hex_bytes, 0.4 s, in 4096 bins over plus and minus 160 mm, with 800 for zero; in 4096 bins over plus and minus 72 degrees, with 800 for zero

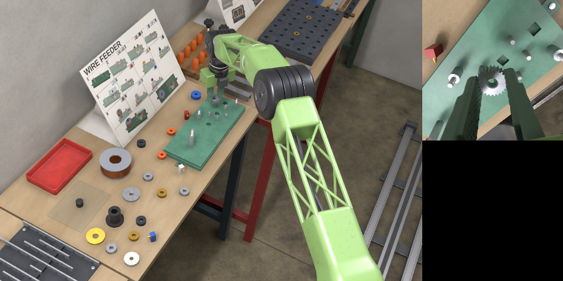R 129 1264 1398, 0 100 -1, 88 0 48, 28. Base. Camera 1352, 7 72 69, 100 -9 0

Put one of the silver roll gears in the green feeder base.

91596D950800800800D53800800800
